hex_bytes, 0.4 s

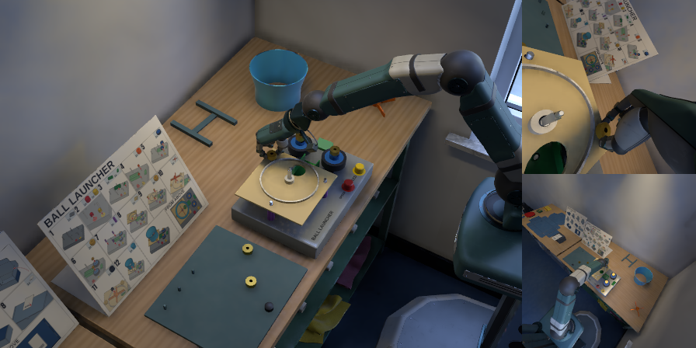R 33 1279 1248, 2 98 21, -100 1 6, 9, tips 8 29 124, 19 62 125, 7 44 69. Base. Camera 2249, 0 74 68, 100 0 0

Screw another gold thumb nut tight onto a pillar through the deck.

800800800800800800D247CF6E88387CC916849800800800800800800
